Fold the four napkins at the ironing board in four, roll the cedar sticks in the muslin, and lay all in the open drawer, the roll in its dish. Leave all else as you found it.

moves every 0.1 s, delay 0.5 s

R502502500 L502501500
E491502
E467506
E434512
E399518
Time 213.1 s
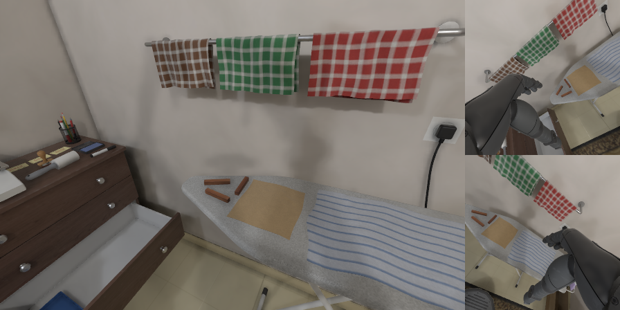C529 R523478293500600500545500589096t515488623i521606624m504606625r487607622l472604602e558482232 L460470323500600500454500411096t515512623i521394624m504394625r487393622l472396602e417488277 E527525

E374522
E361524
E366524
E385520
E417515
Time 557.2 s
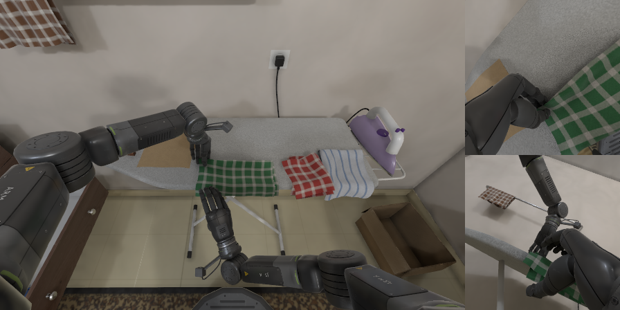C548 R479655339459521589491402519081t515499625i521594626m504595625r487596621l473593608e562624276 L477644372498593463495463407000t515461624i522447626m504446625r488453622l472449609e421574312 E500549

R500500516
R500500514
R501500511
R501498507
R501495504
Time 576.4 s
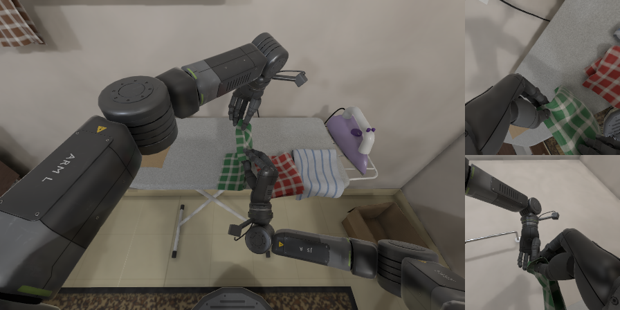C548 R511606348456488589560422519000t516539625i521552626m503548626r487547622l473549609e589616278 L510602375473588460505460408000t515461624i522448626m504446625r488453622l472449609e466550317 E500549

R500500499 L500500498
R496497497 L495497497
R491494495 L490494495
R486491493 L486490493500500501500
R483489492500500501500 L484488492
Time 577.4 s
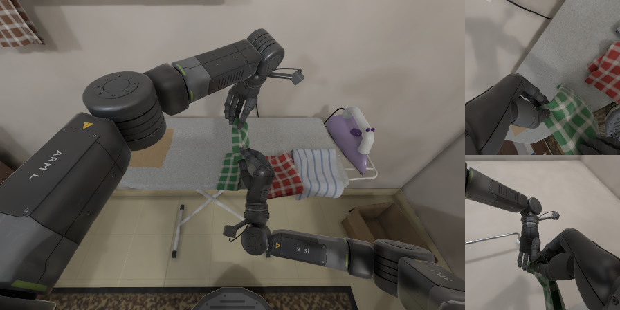C548 R508603346456488589559422519000t516539625i521552626m503548626r487547622l473549609e588616279 L506599373472588461506461408000t515461624i522448626m504446625r488453622l472449609e461549318 E500549

R495497495500500501500 L495498496
R498500497 L498500497
R501502498 L501501498499500499500
R505505499500500499500 L505504498
R508508499 L508508499500500498500
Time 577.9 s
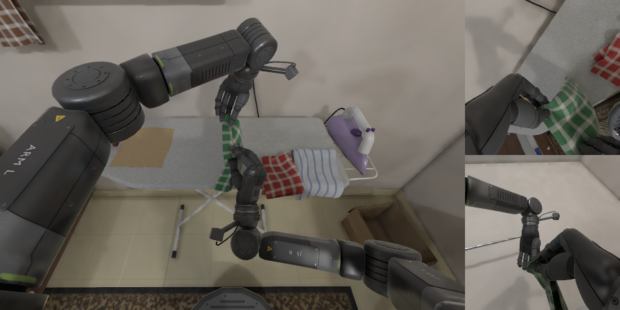C548 R502597343456487589561423518000t516539625i521552626m503548626r487547622l473549609e583618279 L500594369471587460507460409000t515461624i522448626m504446625r488453622l472449609e452546319 E500549

R512511499500500499500 L511511499
R515513499500500499500 L514513499500500498500
R516514499500500498500 L516513498500500498500
R516514499 L516514498
R513512499e511495499 L513512499501500499500
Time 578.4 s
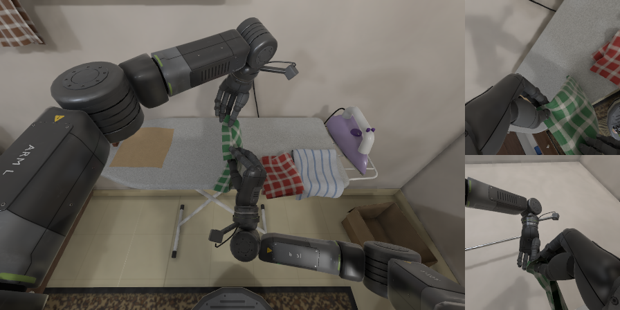C548 R502598342456487589561423519000t516539625i521552626m503548626r487547622l473549609e583618279 L501594368471586459507459409000t515461624i522448626m504446625r488453622l472449609e452546319 E500549

R510510499 L510510499
R505506499 L505506499500500499500
L501503499500500499500
hold
hold
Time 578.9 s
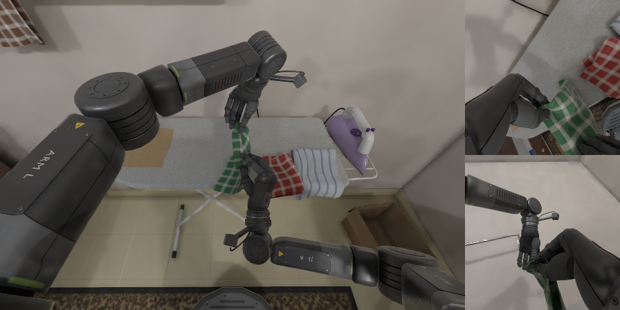C548 R510604342456488589559422519000t516539625i521552626m503548626r487547622l473549609e589617276 L508600368473587459506459409000t515461624i522448626m504446625r488453622l472449609e457550319 E500549

hold
hold
R497496499 L496496499
R495492500 L493491499500500501500
R492486500501500501500 L488486499500500502500
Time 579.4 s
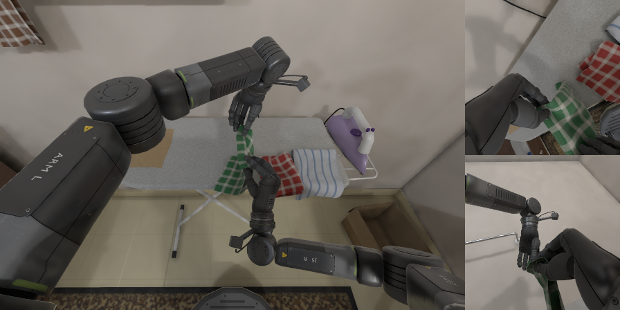C548 R512606342456488589559422519000t516539625i521552626m503548626r487547622l473549609e591617276 L510602368474588459506460409000t515461624i522448626m504446625r488453622l472449609e460551318 E500549

R489483500 L485483499
R486479500 L482479499500500502500e488484501
R484478500500500501500 L479478499500500503500e486483500
R483480500500499502500 L478479499500500503500e486484500
R481482500500499502500 L478482499500500503500e485486499
R480483500501500502500 L477483500500500503500
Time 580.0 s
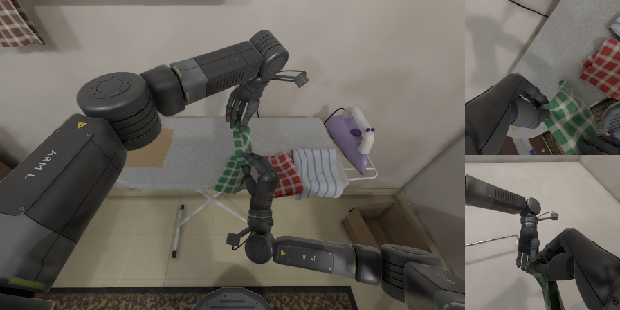C548 R510602342456487589560422518000t516539625i521552626m503548626r487547622l473549609e590616276 L507598368473587459507460409000t515461624i522448626m504446625r488453622l472449609e458549318 E500549

R479485500 L476485500500500503500
R478487500500500501500 L475487500500500503500
R476488500 L474488500500500503500
R474489500e476499511 L473489500500500504500
R472490501 L472489500500501504500
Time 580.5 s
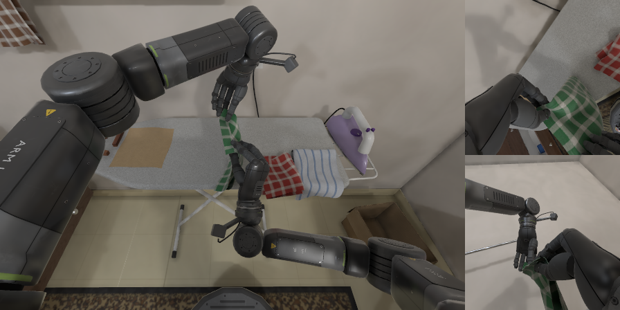C548 R502591343456486589562424519000t516539625i521552626m503548626r487547622l473549609e585617280 L497588368469586460508460409000t515461624i522448626m504446625r488453622l472449609e451542319 E500549

R471491501 L471491500500500504500
R470493500 L470492500500500503500
R469493499 L471494500500500503500e480489495
R469495499 L471496500500500503500e481485494
R470498499 L471498500500500503500e481488494
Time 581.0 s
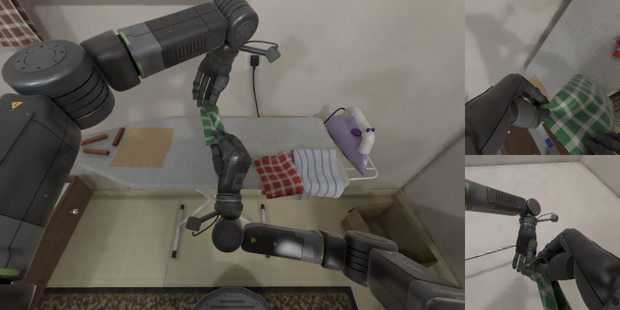C548 R490584343456485589563424518000t516539625i521552626m503548626r487547622l473549609e574618284 L484581369464584460511461409000t515461624i522448626m504446625r488453622l472449609e443539318 E500549

R471500499 L471499500500500503500
R472501499e473491509 L472501499
R472502499e474486513 L473502499500500502500
R474503500e475484514 L474503499500500502500
R477503499e477486511 L477503499500500502500
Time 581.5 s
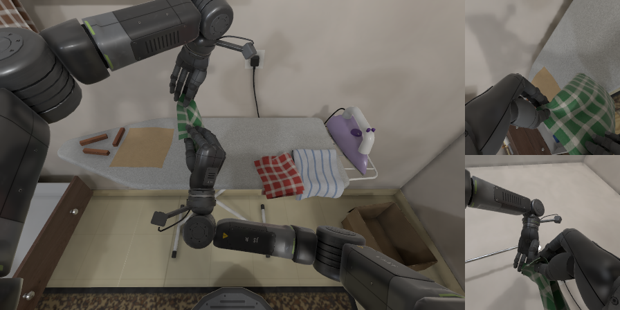C548 R475581344456485589563424518000t516539625i521552626m503548626r487547622l473549609e559618287 L469578369459582460513461409000t515461624i522448626m504446625r488453622l472449609e433535316 E500549

R482503499e482490507 L482503499
R487503499 L488502499500500501500
R494502499 L495501499
hold
L501501499
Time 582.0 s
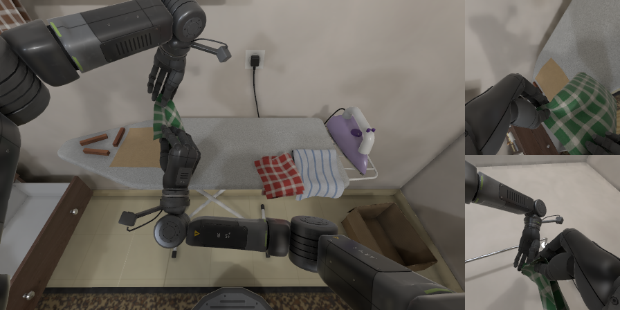C548 R461582344456485589563424518000t516539625i521552626m503548626r487547622l473549609e545613291 L455578370456580460514462409000t515461624i522448626m504446625r488453622l472449609e423534314 E500549

hold
hold
hold
hold
hold
